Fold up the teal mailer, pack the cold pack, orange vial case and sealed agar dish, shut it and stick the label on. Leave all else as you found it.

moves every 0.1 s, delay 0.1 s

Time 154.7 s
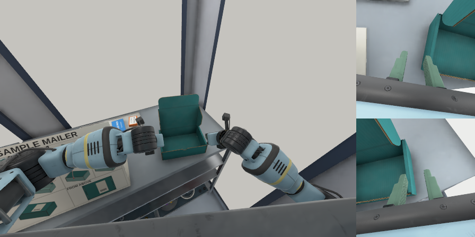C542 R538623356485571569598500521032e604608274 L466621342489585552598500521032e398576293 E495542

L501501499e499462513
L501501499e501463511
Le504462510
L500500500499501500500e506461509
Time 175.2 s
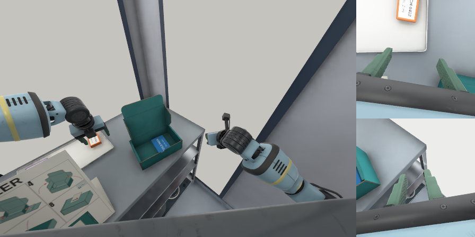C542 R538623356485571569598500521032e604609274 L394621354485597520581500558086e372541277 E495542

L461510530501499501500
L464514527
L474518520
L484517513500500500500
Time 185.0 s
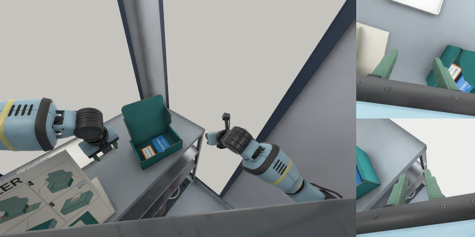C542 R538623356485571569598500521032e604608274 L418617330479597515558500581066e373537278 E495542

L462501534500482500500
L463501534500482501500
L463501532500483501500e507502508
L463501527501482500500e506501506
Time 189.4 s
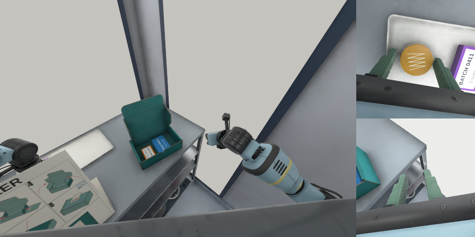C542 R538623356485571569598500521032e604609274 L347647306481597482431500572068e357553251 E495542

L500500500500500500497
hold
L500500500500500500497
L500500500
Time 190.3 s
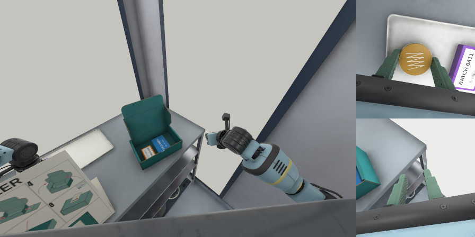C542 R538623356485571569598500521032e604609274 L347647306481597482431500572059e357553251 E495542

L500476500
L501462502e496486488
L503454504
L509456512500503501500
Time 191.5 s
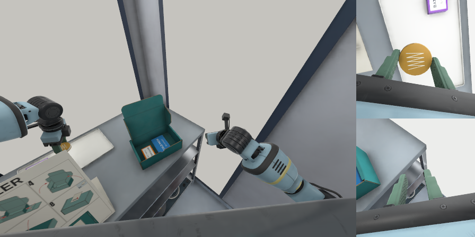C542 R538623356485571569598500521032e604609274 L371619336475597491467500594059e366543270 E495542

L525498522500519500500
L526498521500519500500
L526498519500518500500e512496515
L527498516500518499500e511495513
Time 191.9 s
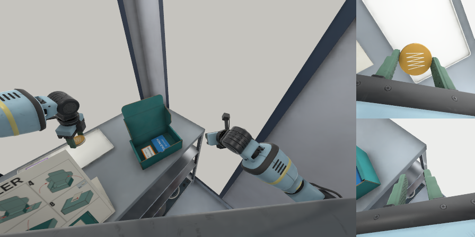C542 R538623356485571569598500521032e604609274 L383618346474596499495500600059e372542277 E495542

L526499513500519499500
L528498506501519500500
L533499496500519500500
L537498485500519500500
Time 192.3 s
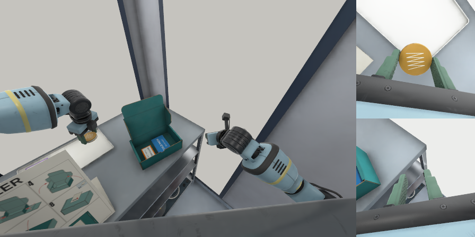C542 R538623356485571569598500521032e604608274 L395617348475597506524500597059e374541280 E495542

L539498475500518500500e496494495
L539498468500518500500e495493493
L539499464500518499500e495495494
L539499465500518499500
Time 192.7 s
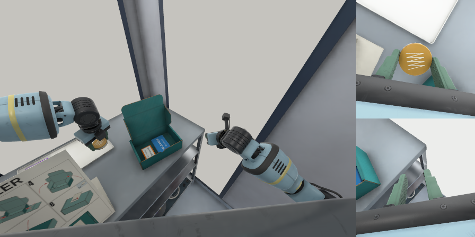C542 R538623356485571569598500521032e604608274 L415616334478597514553499585059e372539278 E495542

L539501466499518500500
L542500474500518500500
L545502483500516499500e518498518
L548505495499514499500
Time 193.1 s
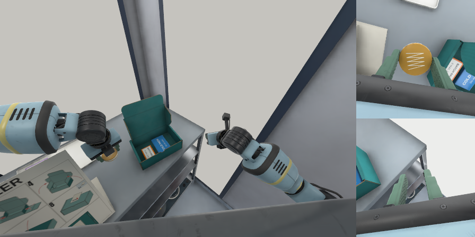C542 R538623356485571569598500521032e604608274 L431617324482596519571499570059e376538282 E495542

L550506507499512500500
L550508517500510500500
L546507525500509500500e541504529
L543506530500506500500e542504525
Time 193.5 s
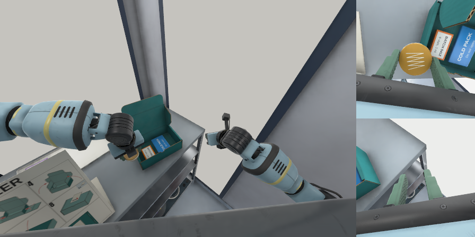C542 R538623356485571569598500521032e604609274 L452620331485597521581500558059e392540295 E495542

L540505535500503500500e542507522
L537505539e541508519
L534505541e542509516
L529503538
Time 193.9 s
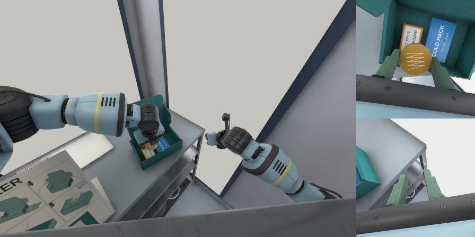C542 R538623356485571569598500521032e604609274 L470622349485597521583501556059e411544304 E495542

L524501533
L515502521
L506500509
hold
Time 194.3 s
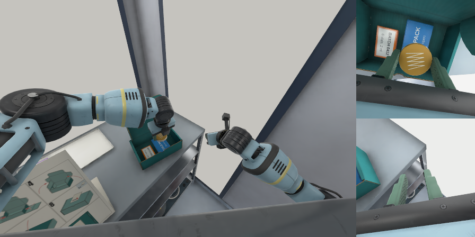C542 R538623356485571569598500521032e604609274 L476623357485597521583500556059e421547306 E495542

hold
hold
hold
L498511503
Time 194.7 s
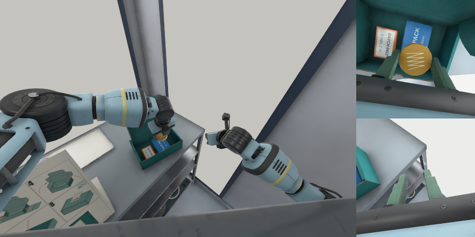C542 R538623356485571569598500521032e604608274 L476623357486597521583500556059e421547306 E495542

L497522505
L496533505
L497536506e507520500
L498532503e507517500
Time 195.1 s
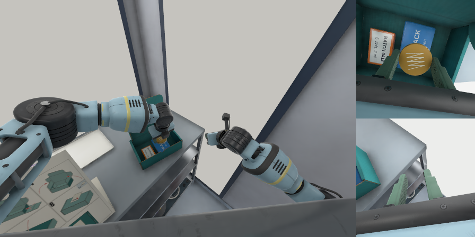C542 R538623356485571569598500521032e604609274 L474635359486597521583500556059e423554307 E495542

L500524501e505513499
L500518500
L500513500
hold
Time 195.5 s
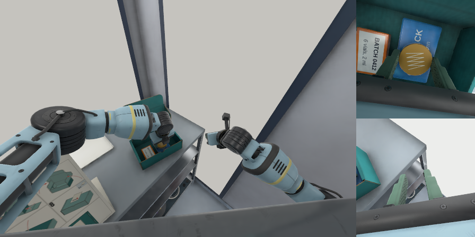C542 R538623356485571569598500521032e604608274 L474644359485597521583500556059e425559306 E495542

L500501500
hold
hold
R500500500500500500504 L500501500500500500512
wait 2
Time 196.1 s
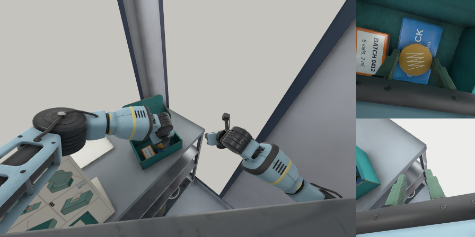C542 R538623356485571569598500521036e604609274 L474644359485597521583500556071e425560306 E495542

hold
L500493500
L500480500
L502466497
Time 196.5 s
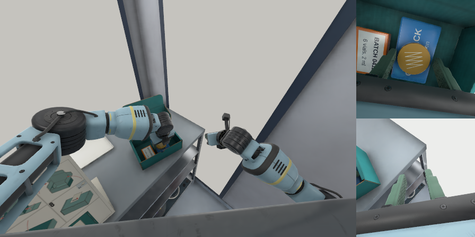C542 R538623356485571569598500521036e604609274 L474638359485597521583500556071e424557306 E495542

L506458492e492472501
L505454488500501500500e491469500
L503453485500504500500e486469498
L499454484500507499500e482471495
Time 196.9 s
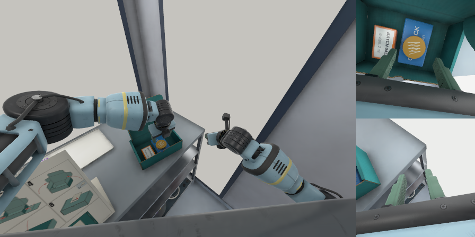C542 R538623356485571569598500521036e604608274 L476621354486596522584499554071e419545306 E495542

L494455484500509499500e478472492
L492456488501512501500
L492463493501515503500
L493466498500516504500
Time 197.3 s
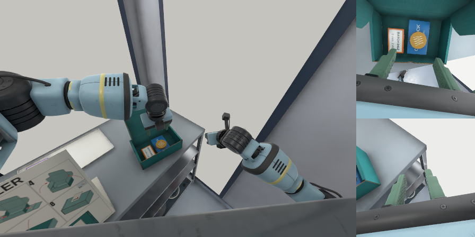C542 R538623356485571569598500521036e604608274 L473603349490596526593500537071e411534303 E495542

L493466501500516504500
L492466502501517504500
L492467504501517504500
R490497501501497500500 L493470506501516504500e494483493
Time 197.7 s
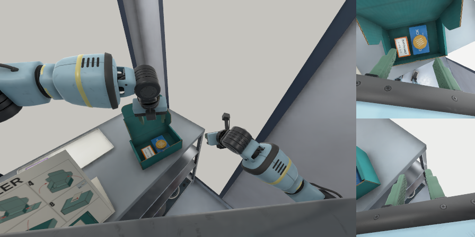C542 R538623356485571569598500521036e604608274 L470588350491595529599505513071e406527300 E495542

R472492504503490501500 L494474509501516505500
R459488506504486502500 L494477511501517506500
R455488506505485502500 L494479513501517506500
R455487506505484502500 L494480515501516505500
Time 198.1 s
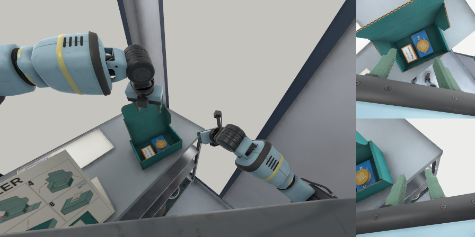C542 R520618358469566569591500541036e598609279 L467576355492594533598514484071e405522298 E495542

R456487505505484502500 L495482516502516505500
R457489509506487503500 L495485518502517506500
R459494516508492505500 L495488520501516506500
R460496523511496507500 L496491523501516506500
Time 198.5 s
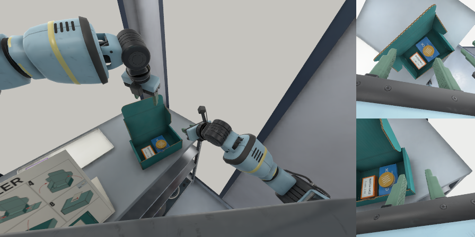C542 R504614363456558568584500555036e588609286 L465570362493593536591521464071e406520298 E495542

R461498527513498508500 L496493525501516506500
R466499526512499508500 L496496526501517507500
R473500521510500507500 L497498526501517507500
R482500515507501505500 L497500530500516506500e515504507
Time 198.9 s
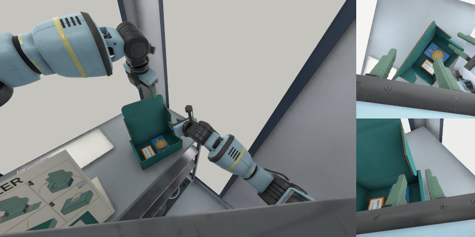C542 R489614373449541575582500557036e576612287 L463568373494592539577529443071e410522300 E495542

R492500507 L496502537498516504500e524507511
R499500501501500501500 L496504539497515504500
L497504535497513503500
L498504524497508502500
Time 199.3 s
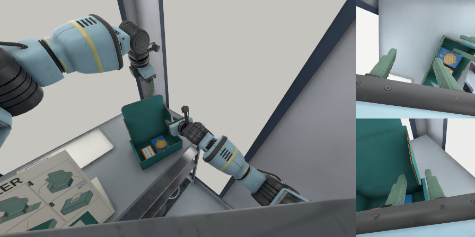C542 R487614374448537577583500556036e574613286 L462569388498593536561530426071e422526304 E495542

L499502510
L500500502
R500500500
hold
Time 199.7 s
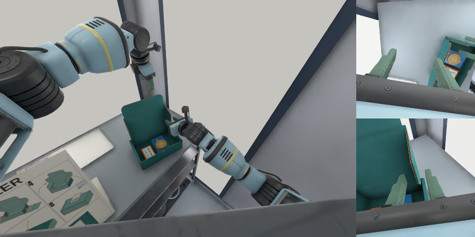C542 R487614375448537577583500556036e574613286 L461570391498594535558529424071e426528305 E495542

R497502505 L502504500500501500491
R491506512 L503511500499501499500
R486508516 L503517500498501498500
R486509517 L502520500497501498500
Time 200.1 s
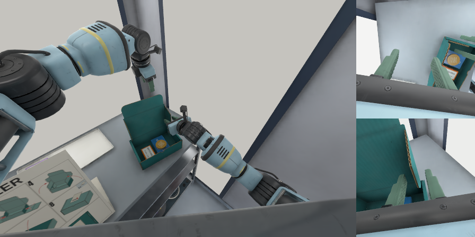C542 R483616380448538577583500556036e570612289 L462575391500594533558527423062e426530305 E495542

R491506514 L501516500
R496503507 L501508500
hold
hold
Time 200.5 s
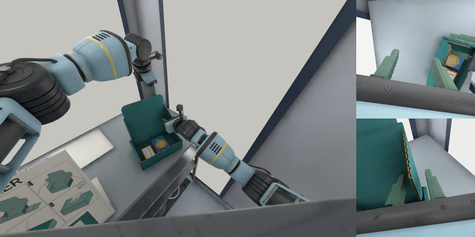C542 R481618382448537577583500556036e566611290 L463578391501595532558526423062e426532306 E495542

hold
R500500500500500500494
hold
R500500500500500500494
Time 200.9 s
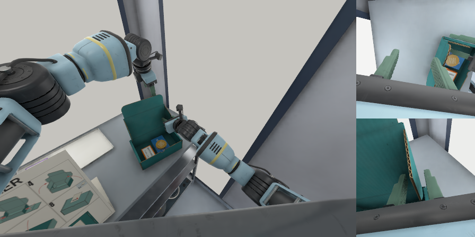C542 R481618382448537577583500556026e566611290 L463578391501595532558526423062e426533306 E495542

hold
R500500500500500500494
hold
R500500500500500500494
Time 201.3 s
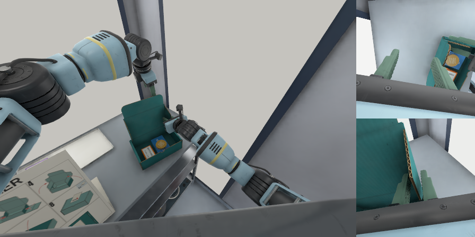C542 R481618382448537577583500556021e566611290 L463578391501595532558526423062e426533306 E495542

hold
R500500500500500500495
hold
R500500500500500500497
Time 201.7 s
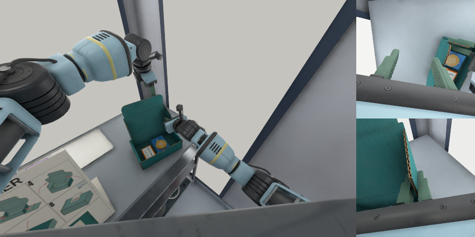C542 R481618382448537577583500556009e566611290 L463578391501595532558526423062e426533306 E495542

hold
R500500500500500500497
hold
hold
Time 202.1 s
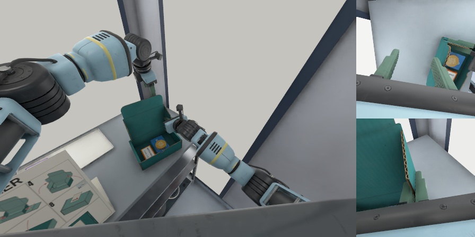C542 R481618382448537577583500556002e566611290 L463578391501595532558526423062e426532306 E495542

R500500500500500500504
R500501499 L503500495499500500500
R501502498 L509501486499500501500
R502502497 L514503479498500503500
L515505476497500504500e499493498
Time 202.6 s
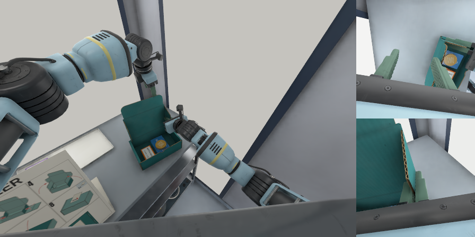C542 R481618382448536577583500556002e567611289 L465578387500595531558526422062e424531305 E495542

L515510478496500505500e504494499
L514514480496500506500
L514520481495500506500
L512524485495500506500
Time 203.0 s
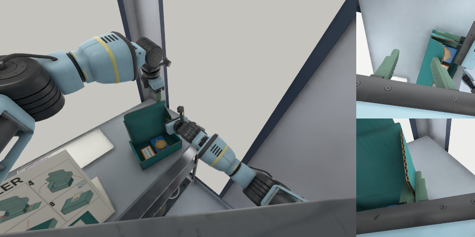C542 R481618381447536577583500556003e567612289 L471582379492596526556526421061e427530306 E495542

L509526489496500505500
L506528492
L504526495498500501500
L501523499
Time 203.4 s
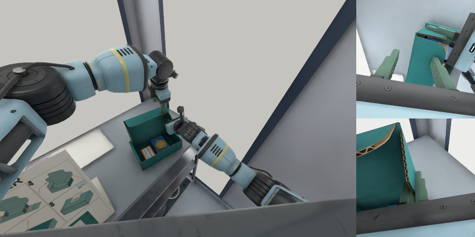C542 R481618381447536577583500556002e567612289 L474593375486597522554526420061e430535307 E495542

L500516501
L500509500
hold
hold
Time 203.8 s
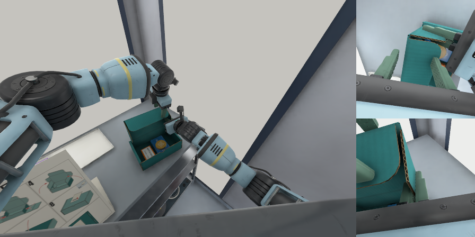C542 R481618381448537577583500556002e567611290 L474598375486597521554525420062e430537307 E495542

hold
L502505498498500499482
L503508496496500497500
L502506498
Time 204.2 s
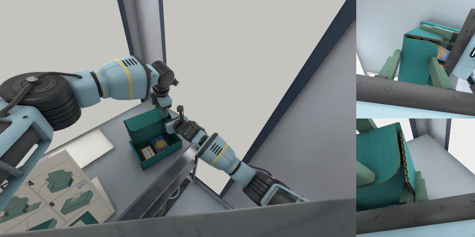C542 R481618381448537577583500556003e567612289 L475598374488597519555523420045e430538307 E495542

L502507497498501499500
hold
hold
hold
hold
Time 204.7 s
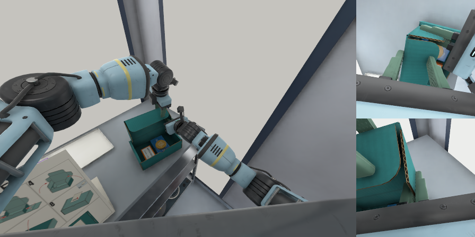C542 R481618381447536577583500556002e567612289 L475598374488598519555522419045e430538307 E495542

R500500501500500500500
hold
hold
L501505499
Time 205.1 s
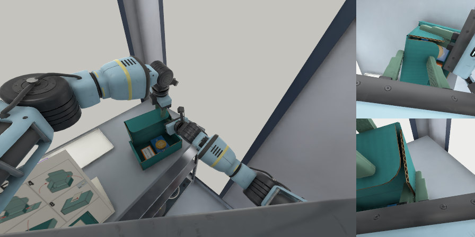C542 R482619381447535577583500556002e567612289 L475599374488598518555522419045e430538307 E495542

R500500501499500499528
hold
hold
hold
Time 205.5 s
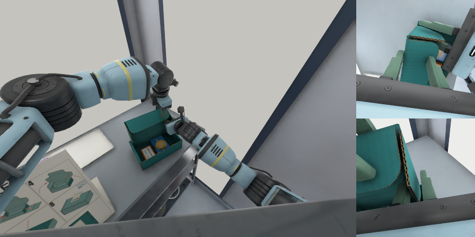C542 R482618381447536577583500556030e567612289 L475599373489598518555521419044e430539307 E495542

hold
hold
R502498497499500500500
R507492488499501499500
R513486479498501499500
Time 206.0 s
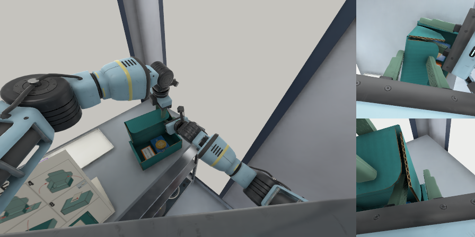C542 R482618380448537577583500556030e569612288 L475599373489598517555521419044e430539307 E495542

R518483474497500498500
R522484475495499496500
R528486483492500494500
R534490492489500493500
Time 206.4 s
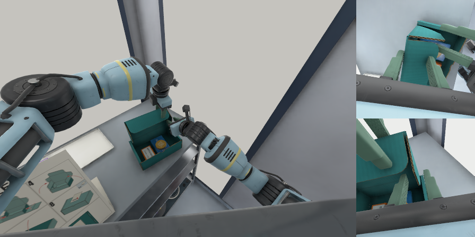C542 R491611370450544575583500556030e579611287 L475599373489598517555521419044e430539307 E495542

R540494502488500493500
R539499511488500492500
R530504519487500491500
R521508523486500491500
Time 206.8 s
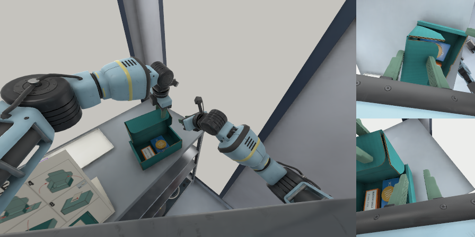C542 R508609373457564564583500556030e587603293 L475599373489598517555521419044e430539307 E495542

R517510524486500491500
R516509522487500491500
R514507518489500493500
R510505513492500495500
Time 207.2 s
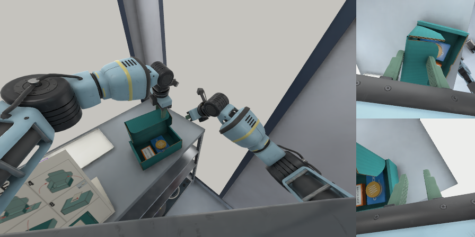C542 R515613381465578552583500556030e584594302 L475599373489598517555521419044e430539307 E495542

hold
R501500502
hold
hold
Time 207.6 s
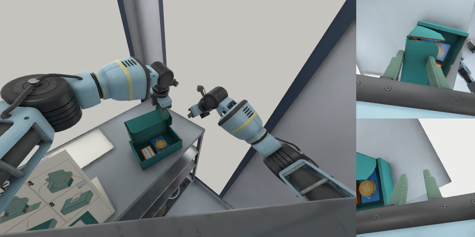C542 R516613384468582547583500556030e583592303 L475599373489598517555521419044e430539307 E495542

hold
L502505496501500501504
R500501500 L505508491503500502500
L508512487504500502500
